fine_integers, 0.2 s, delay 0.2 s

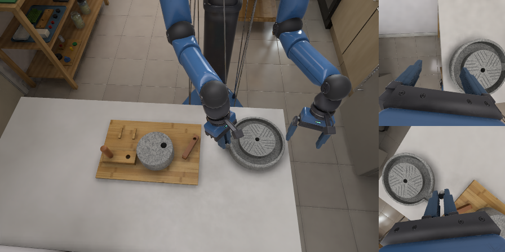R 560 15 161, 20 22 -96, 75 -66 0, 15. L 518 300 122, 33 -8 -94, -24 -97 0, 94. Base. Camera 880 -58 883, -46 -6 -89, -7 100 -3
56049,1464,16121,-27298,-12266,-4096,1482,51771,29984,12168,30285,-3676,5335,9400,0,0,0

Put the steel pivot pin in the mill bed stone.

52318,10226,14066,-26013,-14157,-4068,0,51758,29990,12171,30280,-3676,5339,9400,-1,-2,1
